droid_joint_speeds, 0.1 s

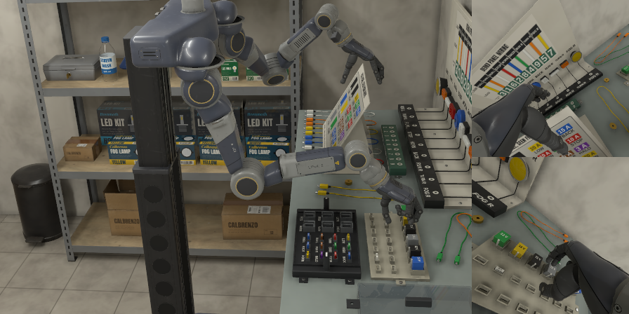R joints -11 25 9 75 -5 -60 2, 604 -162 78, 5 0 -100, 100 1 5, 43, tips 15 17 124, 23 75 125, 6 75 125, -10 40 66, -21 39 59. L joints 56 58 -49 105 46 -98 19, 510 302 322, 0 0 -100, -100 0 0, 96, tips 15 12 123, 21 -106 124, 4 -106 125, -13 -107 122, -28 -104 102. Torso joints 730. Base. Camera 406 -1758 1035, -14 89 -43, 99 13 -5

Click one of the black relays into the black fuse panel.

[-0.08, 0.29, -0.05, -0.54, -0.14, 0.24, 0.20, 0.61, 0.000, 0.000, 0.000, 0.000, 0.000, 0.000, 0.000, 0.000, 0.000, 0.000, 0.000, 0.000, 0.000, 0.000, 0.000, 0.00, 0.00, 0.00, 0.00, 0.00, 0.00, 0.00, 0.00, 0.000, 0.000, 0.000, 0.000, 0.000, 0.000, 0.000, 0.000, 0.000, 0.000, 0.000, 0.000, 0.000, 0.000, 0.000, 0.000, 0.000, 0.000, 0.00]
